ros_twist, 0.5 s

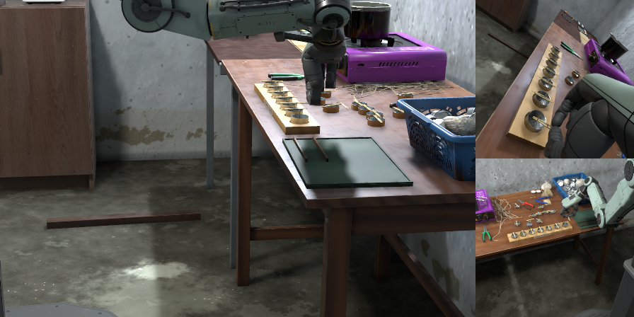R 617 -17 63, 2 4 -100, 23 97 4, 0, tips 22 46 129, 25 66 131, 8 52 86, -13 49 76. Camera 128 -1586 480, 19 93 -31, 98 -20 1

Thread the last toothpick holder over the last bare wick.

twist: {linear: {x: -0.015, y: 0.051, z: -0.013}, angular: {x: 0.00, y: 0.00, z: 0.19}}
gripper: {position: 0.001}
thumb: {thumb_x: 0.000, thumb_y: 0.000, thumb_z: 0.000}
index: {index_x: 0.000, index_y: 0.000, index_z: 0.000}
middle: {middle_x: 0.000, middle_y: 0.000, middle_z: 0.000}
ring: {ring_x: 0.000, ring_y: 0.000, ring_z: 0.000}
